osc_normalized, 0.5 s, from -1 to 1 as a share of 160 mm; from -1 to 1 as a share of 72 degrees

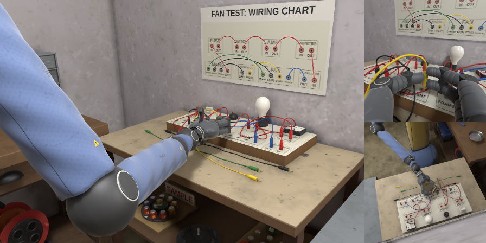R 927 -286 89, 98 16 -7, 16 -99 3, 2, tips 0 -13 159, 15 11 160, -15 12 161. Base. Camera -94 -909 496, 75 58 -32, 60 -80 -4

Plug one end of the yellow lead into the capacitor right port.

[0.051, 0.048, 0.021, 0.000, 0.000, 0.000, 1.00, 0.000, 0.000, 0.000, 0.000, 0.000, 0.000, 0.000, 0.000, 0.000, 0.000, 0.000, 0.000]
